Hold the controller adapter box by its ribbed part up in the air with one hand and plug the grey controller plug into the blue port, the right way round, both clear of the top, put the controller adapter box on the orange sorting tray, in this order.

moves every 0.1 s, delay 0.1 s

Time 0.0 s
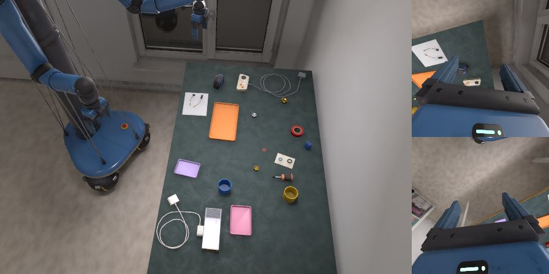C555 R389783461500600500549500587094e328749505 L495784614500600500549500587094e416737611

hold
B501500500
B503502498
R500500500 B507503496
B511505495
B514506493
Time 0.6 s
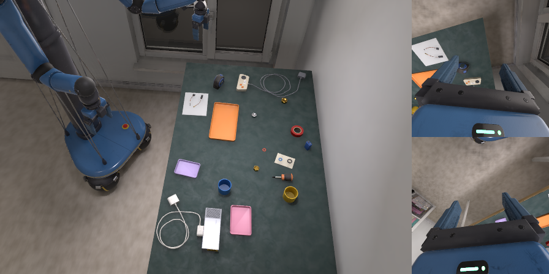C555 R390783460500600500550500587094e329749505 L497784612500600500550500587094e418737610

B517508491
B520509490
B523510489
B526511487
B529512486
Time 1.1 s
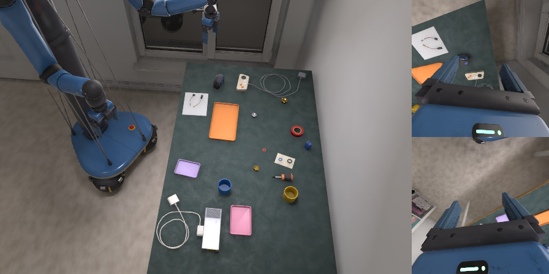C555 R398783457500600500553500585094e337749504 L510784605500600500553500585094e430737606

B531513485
B532514484
B533515483
B535515482
B536515482
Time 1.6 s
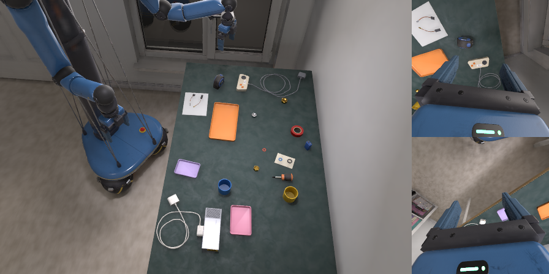C555 R410783450500600500558500581094e352749501 L531784590500600500558500581094e450737597

B536515482
B536516482
B537516482
B537516482
B535515482
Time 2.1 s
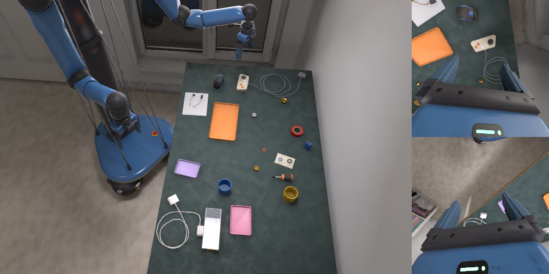C555 R423783441500600500564500577094e368749496 L554784573500600500564500577094e473737585

B534514483
B533514483
B531513484
B529513486
B526512487
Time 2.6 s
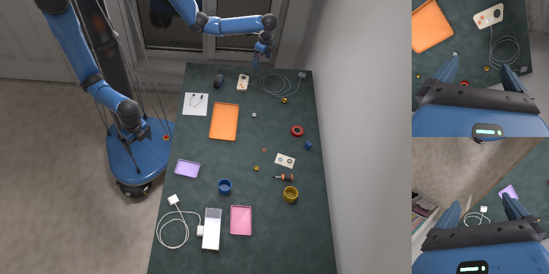C555 R434783432500600500569500573094e383749491 L573784555500600500569500573094e494737573

B523510488
B521509490
B518508491
B515507492
B511505494
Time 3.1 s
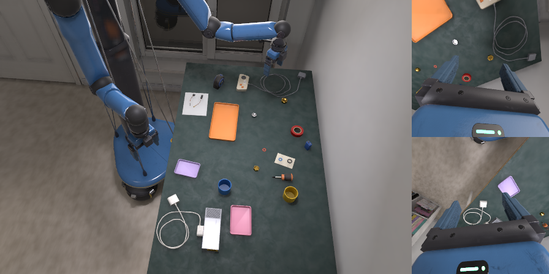C555 R441783427500600500572500570094e394749487 L585784544500600500572500570094e508737564

B508503496
B505502498
hold
hold
hold
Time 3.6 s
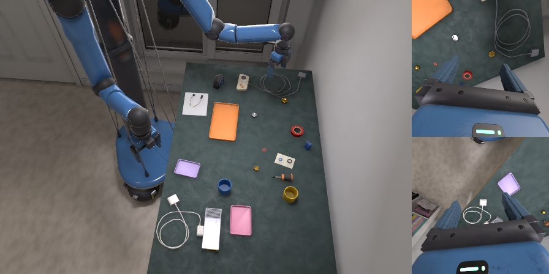C555 R443783425500600500572500569094e397749485 L588784541500600500572500569094e512737561

hold
hold
hold
R508495494498502499487 L505494505500504499460
R515490487495504498500 L510487510500508499460
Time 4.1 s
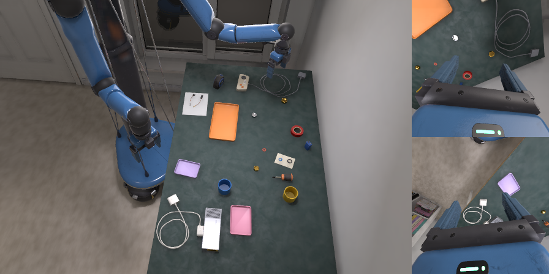C555 R443783425500600500573500569094e397749485 L588784541500600500573500569094e512737561

R522485481493506497500 L515481515499510499460
R527482477492507495500 L518478518499512498460
R532476475491509495500 L522474521499515497460
R536471474492511496500 L525470524500518497460
R538468473493513497500 L527467526500520497465
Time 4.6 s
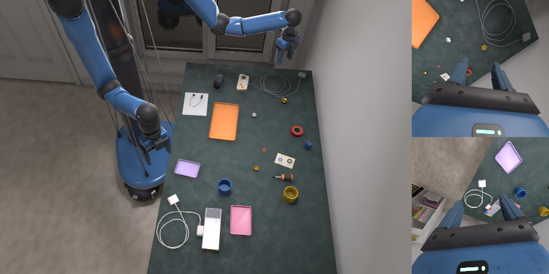C555 R458773413506599485582504557081e404747478 L598772551504600498587498549046e518732564

R539466473493514497500 L528466527500520496500
R539464474493515497500 L529465528501520496500
R538463476494515497500 L529464529501521496500
R537462477495516498500 L528464529501521496500
R536462477495517499500 L527465528501521496500
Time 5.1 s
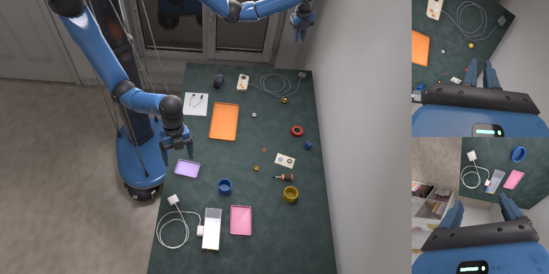C555 R479754398504596472595505532081e423736464 L614752566510599496599491512018e532721570

R536462478495517499500 L527466526501520496500
R534464480496517499500 L525469525501518496500
R531468481496514498500 L522472522501516496500
R527472482495512497500 L520475520501514496500
R523477484495509497500 L516478517501512497500
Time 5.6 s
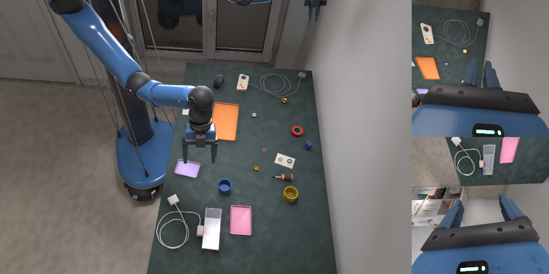C555 R498735386496593464600505501081e442715453 L629736579515599493596484477018e543704578

R520481486496507497500 L513481515501510497500
R516484489496506497500 L511485511501508498500
R512488491497504498500 L509489508501506499500
R507494495 L505493505501504499500
R502498499499500499500
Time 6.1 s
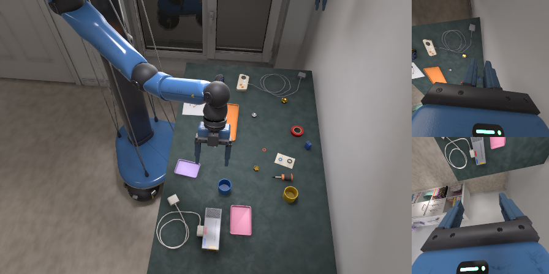C555 R507726379495591459599501489081e450701449 L635727585517598492590481461018e549692582

hold
hold
hold
hold
L500501500
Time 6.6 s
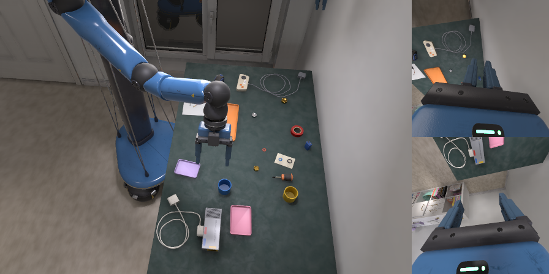C555 R507726379496591458599500489081e450701450 L635727585517598493590481461018e549692582

R500503500e500502500 L500503500e500504500
R499507500e500506500 L499506500e500508500
R499509500e500510500 L499509500e500511500
R500512500e500512499 L500512500e500513500
R500515500e501515500 L500515500e500516500
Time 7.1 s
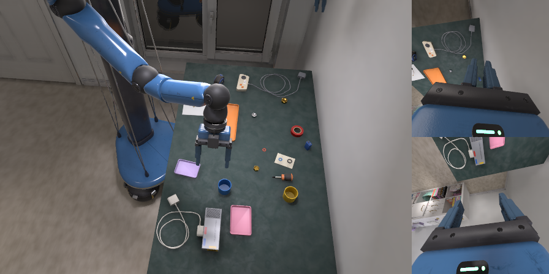C555 R507729379495591458599500489081e450704450 L635731585517598493590481461018e549695582

R500518500e500518500 L500518500e500519500
R500521500e500520500 L500521500e500521500
R500524500e499522500 L500524500e499523500
R499525500e499523500 L500525500e499524500
R499523500e500522500 L500523500e499523500
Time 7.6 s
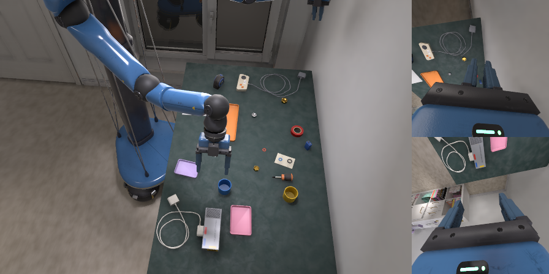C555 R507741379495591458599500489081e450715450 L635743585517598493590481461018e549705582

R500522500e500521500 L500522500e499522500
R500520501e500520500 L499520500e500521500
R499518501e500519500 L499518500e500520500
R499518500e500518500 L500518501e500520500
R500518500e500518499 L500518501e500519500
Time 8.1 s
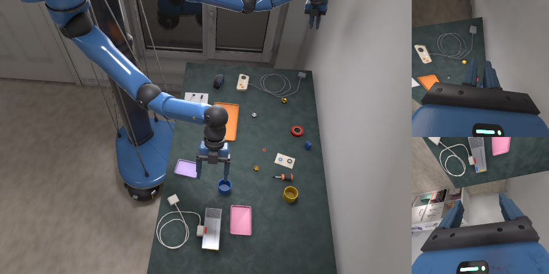C555 R507753379495591458599500489081e450727450 L635754585517598493590481461018e548717582

R500519500e500519500 L500519500e500520500
R500519500e500519500 L500519500e500520500
R499519500e500519500 L500519500e500520500
R499518500e500519500 L500518500e500520500
R500520500e500520500 L499520500e500521500
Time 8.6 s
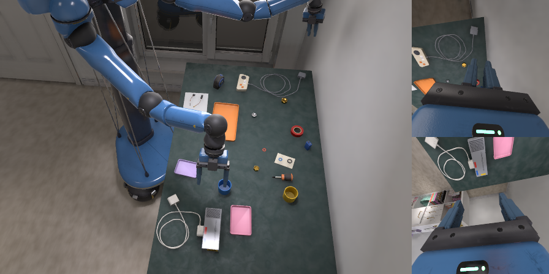C555 R507764379495591458599500489081e450737450 L635765585517598493590481461018e548728582

R500520500e500520500 L499520500e500522500
R500521501e500520500 L500521500e500522500
R500521500e500520500 L500520500e500521500
R500520500e500520500 L500519500e500520500
R499520500e500520500 L500520500e500521500
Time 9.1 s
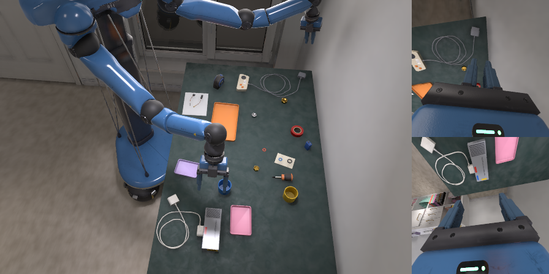C555 R507776379495591458599500489081e450749450 L635777585517598493590481461018e548739582

R499520500e500520500 L500520500e500521500
R499519500e500520500 L499520500e500521500
R500518500e500519500 L499519500e500520500
R500518500e501518500 L500518501e500520500
R500520501e500520500 L500519501e500520500
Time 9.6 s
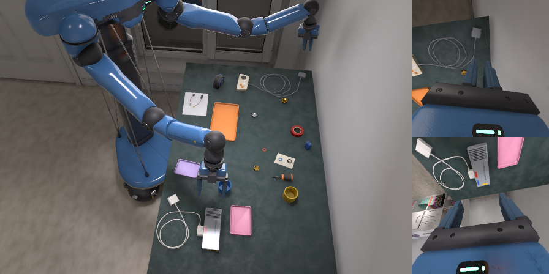C555 R507786379496591458599500489081e450760450 L635788585517598493590481461018e548751582

R500522501e500521500 L500521500e500521500
R500520500e500520500 L500520500e500521500
R499521500e500520500 L500521500e500522500
R499519500e500519500 L500519500e500521500
R500519500e500519500 L499519500e500520500
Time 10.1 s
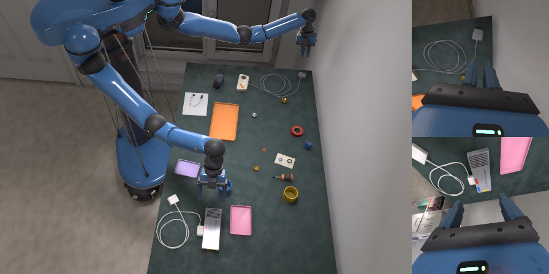C555 R507798379495591458599500489081e450771450 L635799585517598493590481461018e548762582

R500518500e500518500 L499518500e500520500
R499518500e500518500 L500518500e500520500
R499519500e500519500 L500519500e500520500
R500519500e500519500 L500519500e500520500
R500519500e500519500 L500519500e500520500
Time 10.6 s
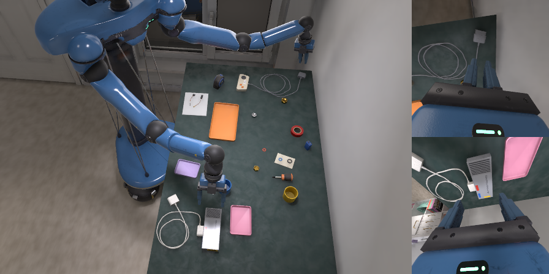C555 R507809379495591458599500489081e450782450 L635810585517598493590481461018e548773582

R500520501e500520500 L500520500e500520500
R500520501e500520500 L500520500e500521500
R500518500e501519499 L500518500e500521500
R500516500e501518499 L500515500e501520500
R499513500e501516499 L499512500e500517500
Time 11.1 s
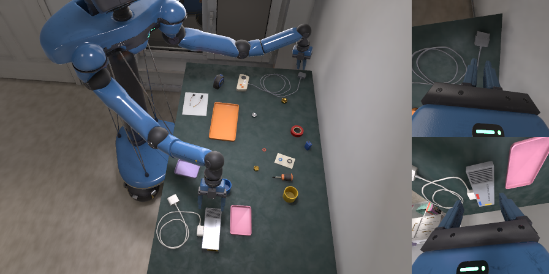C555 R507819379495591458599500489081e450793450 L635821585517598493590481461018e549784582

R499510500e500511499 L499510501e500512500
R499506500e500506500 L500507501e500507500
R500504500
hold
hold
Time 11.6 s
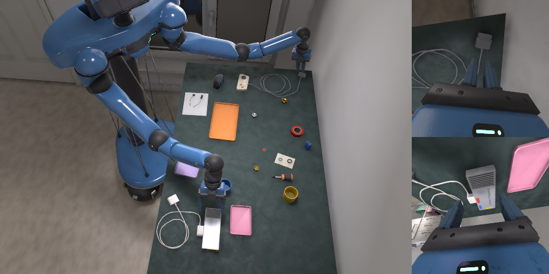C555 R507823379495591458599500489081e450799449 L635824586517598493590481461018e549789582

hold
R502510501 L502511499
R506520501 L504521498500501500500
R507526501 L505526498
R505526501500499500500 L505526498500501499500
R502523501 L504523499500501499500
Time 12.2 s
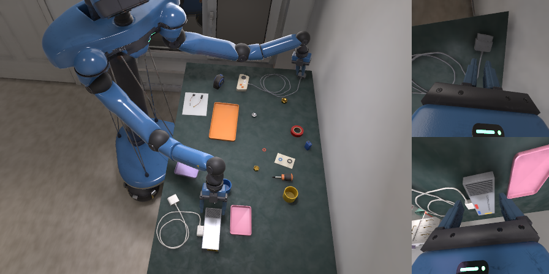C555 R509831380495591458599500489081e450800450 L637832585517598492590481460018e549789582

R501520500 L504519499
R500516500 L503515499
R499512500 L502512500
R499506500 L502506502
L502501504
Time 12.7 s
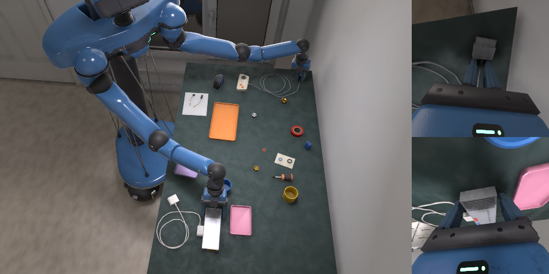C555 R510841380496591458599500490081e449802452 L639842584517598492589481459018e549789581

hold
R500500500
hold
hold
R500499500500500500460 L500500500500500500482
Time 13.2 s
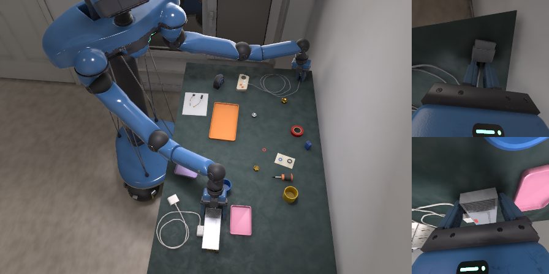C555 R510842380496591458599500490081e449803452 L639843585518598492589481459018e549787582

R500499500500500500460
R500500500500500500460
hold
R500500500500500500460
R500500500500500500490
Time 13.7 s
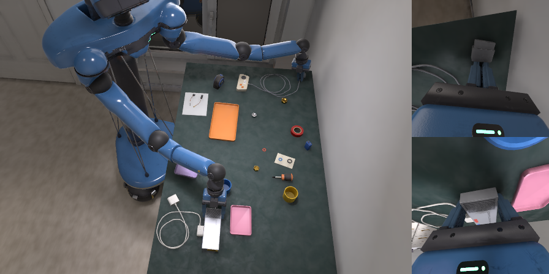C555 R510841380496591458599500490070e449802451 L639843585518598492589481459006e549787582

R500500500500500500490
R500500500500500500490 L500501500
hold
R500501500
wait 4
R500500500 L500500500
R500496500e500496500 L500496500e501494501
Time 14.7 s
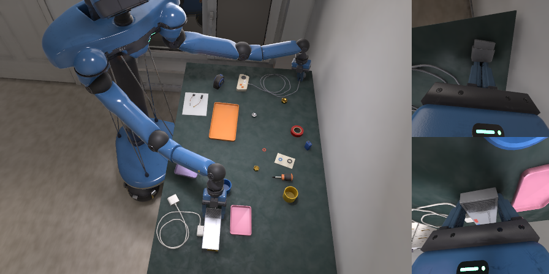C555 R510841380496591458599500490070e449802451 L639843585518598492589481459006e549787582

R500490500e500490500 L500490500e501488501
R500483500e500484500 L500484501e500483500
R499479500e500480500 L500479501e500480500
R499474501e500478500 L500475500e500478500
R500471500e501477500 L500472500e500478500
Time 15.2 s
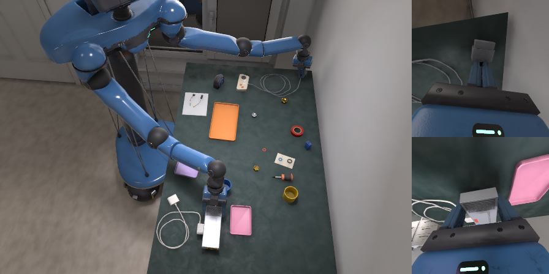C555 R510834380496591458599500490070e449796451 L640835585518598492589481459006e550780582

R500475500e501478500 L500475500e500479500
R500478500e500479500 L500479500e500479500
R500479500e500480500 L499480500e500479500
R500478500e500479500 L499478500e500480500
R499478500e500479500 L499478500e500479500
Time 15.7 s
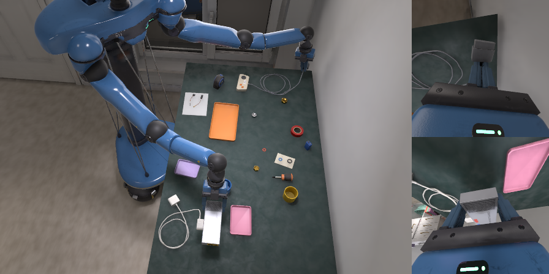C555 R510821380496591458599500490070e449784451 L640822585518598492589481459006e550768582

R499478500e500479500 L499479500e500478500
R500476500e500478500 L500477501e500477500
R500478501e500479500 L500478501e500478501
R500477501e500479500 L500478500e500479500
R500479500e500480500 L499480500e500480500
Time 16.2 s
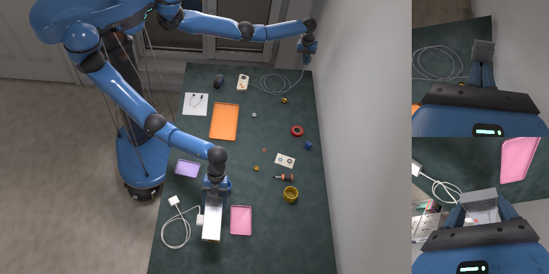C555 R510809380496591458599500490070e449772451 L640810585518598492589481459006e550756582

R500478500e500479500 L499479500e500480500
R499479500e500479500 L500478500e500479500
R499478500e500479500 L500478500e500478500
R499478500e500479500 L499478501e500478500
R500477500e500478500 L499478501e500478500
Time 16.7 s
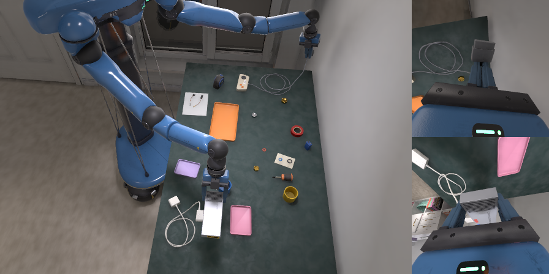C555 R510797380496591458599500490070e449760451 L640798585518598492589481459006e550745582

R500480501e500479500 L500480500e500478500
R500484501e500480501 L500485500e500479500
R500489500e499487500 L500490500e500486500
L500495500e500495500
R499498500
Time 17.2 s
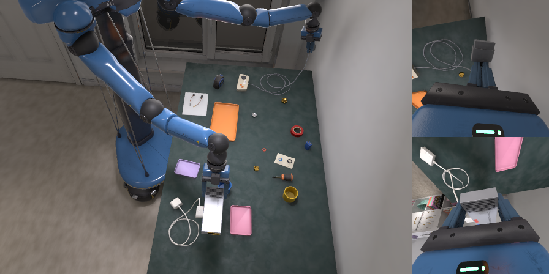C555 R510789380496591458599500490070e449749451 L640790585518598492589481459006e550734582

hold
hold
hold
R501501509501495501500 L494501493500498500500
R503504519503489503500 L489503485500495500500
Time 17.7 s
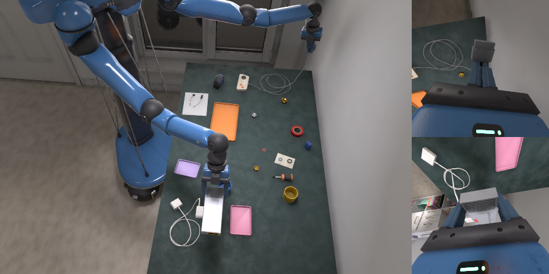C555 R510789380496591458600500491070e449750451 L640790585518598492589481460006e550734582

R504507527505485504500 L485507478500493501500
R504507532506482504500 L482508472500491501500
R505510539506477504500 L478509467500489501500
R506511544507474504500 L475510462500488501500
R506512547507473504500 L473511459500487501500
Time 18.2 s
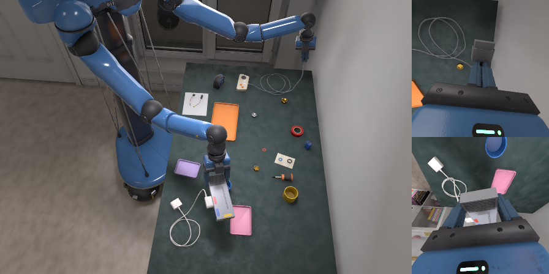C555 R513794398503595468596506527070e447758458 L630794570518598495595481475006e542752574

R507512547506472504500 L471512457499487501500
R507512548506471502500 L471512457499486501500
R507512548506471501500 L471512457500486501500
R507512548505471501500 L472512456500486501500
R507511547505472500500 L472512456500486501500
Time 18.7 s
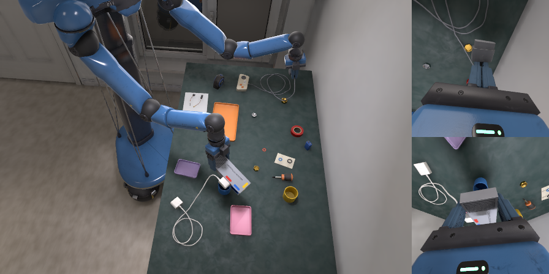C555 R517801424512598484567504574070e443768468 L614801546518598500598482501006e530767562

R507512548505471498500 L471512456500486500500
R507512548504471497500 L471512457500486500500
R507511548503471496500 L471512457500486500500
R507511548503471495500 L471511457500486500500
R507511548502471495500 L472511457500486499500
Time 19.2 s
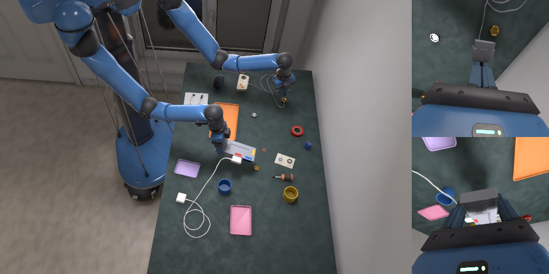C555 R522808451521598500517496598070e439775477 L597808522517598505594482528006e519774551

R507511547502472494500 L472512456499486499500
R507511547502473492500 L473511458499487500500
R506511546501473492500 L474510462500488500500
R506509542501475492500 L477509466500489499500
R505508537501478492500 L479509471500490499500
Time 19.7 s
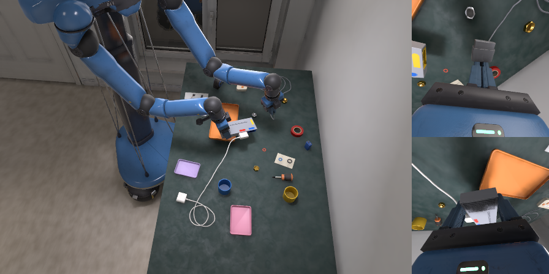C555 R526814476528595516464495593070e435780486 L582814500517598509584481550006e510776541

R504507532500482493500 L480507476500492500500
R503505527500485494500 L482505480500493500500
R503503521500488495500 L484503488499494499500
R502503515500491496500 L486502496499496499500
R501501509 L492501500500498500500
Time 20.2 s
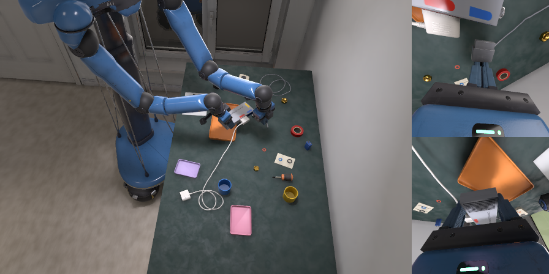C555 R528818491532591525437501578070e433782490 L572818490517598511576480562006e505776536

R500500503501499499500
R500499500501500499500
hold
hold
hold
hold
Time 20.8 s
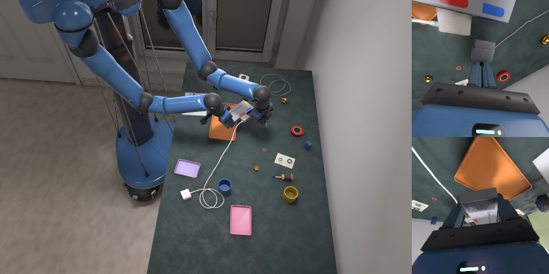C555 R528818493533591526435501576070e432783491 L571818490516598512575480562006e504777536

hold
L496500504
L492500508500499500500
L491500509
L493499508
L494500507500500501500
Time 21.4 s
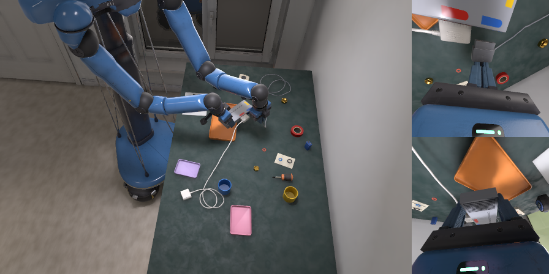C555 R528818493533591526435501576070e432783491 L569818492516598512575480563006e502779538

L496500505
hold
hold
L499500500
hold
hold
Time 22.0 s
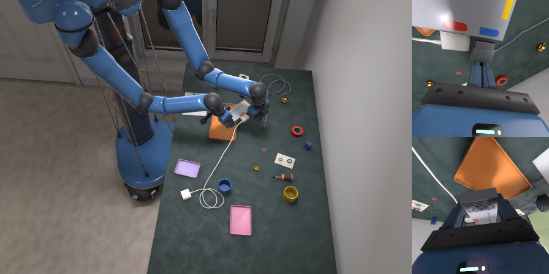C555 R528818493533591526435501576070e432783491 L567818494516598512575481563006e501781540

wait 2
L498499501
L496499502
L496499503
L497499503
L499499502
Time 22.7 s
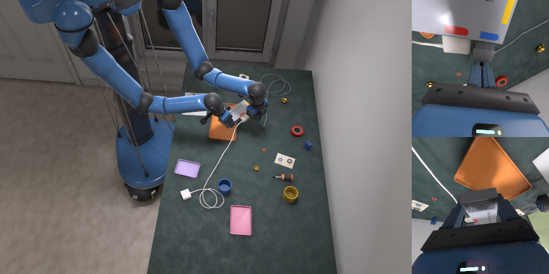C555 R528818493533591526435501576070e432783491 L566818495516598512575481563006e500781540

L500499502501500500500
L499499501
L498499499
L498500500
L499501501
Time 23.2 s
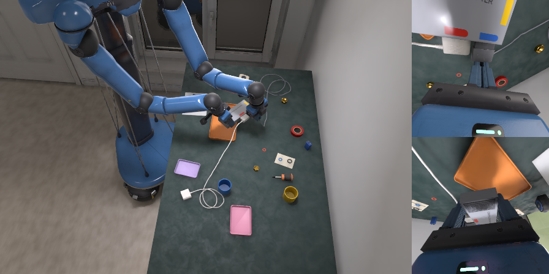C555 R528818493533590527435501576070e432783491 L565818496516598512575480563006e499782541

L498501503500499500500
L497499504
hold
hold
hold
R502499497500504499500 L498501501501499502500
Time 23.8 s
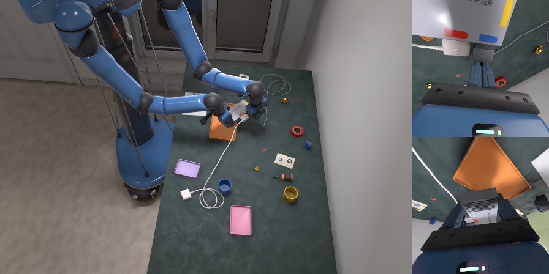C555 R528818493533591527434501575070e432783491 L565818497516598512575479563006e499782541

R503499496500505498500 L497501502502499503500
hold
R502498497499504499500 L498500502501500501500
hold
hold
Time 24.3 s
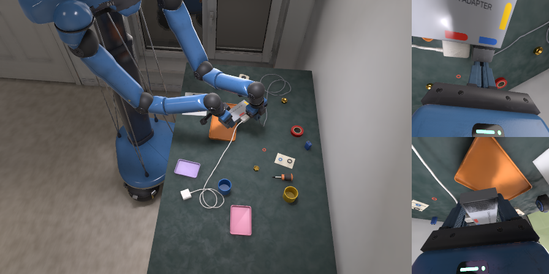C555 R528818492533591526435502576070e432783491 L565818497515598514575480563006e499782541

R503498496500506499500 L496501504
R503498495499508498500 L495502506501499501500
R504498494499508498500 L495503508503497503500
R505497494499509498500 L495503509504496504500
R505497493 L495501506502498502500
